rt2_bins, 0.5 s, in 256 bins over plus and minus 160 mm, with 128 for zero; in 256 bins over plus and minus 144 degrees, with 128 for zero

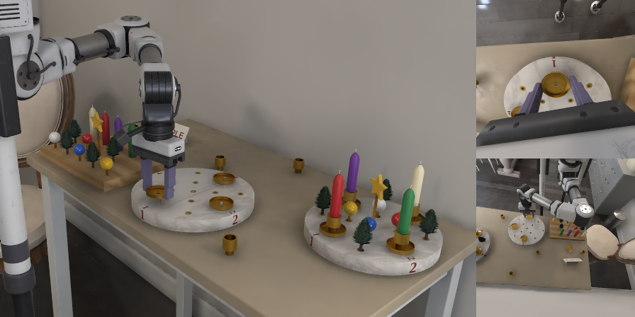R 390 -274 64, -1 -1 -100, 0 100 -1, 53. Base. Camera -398 -1040 575, 76 54 -37, 59 -80 5

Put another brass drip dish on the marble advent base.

0 129 127 123 128 128 128 156 128 128 128
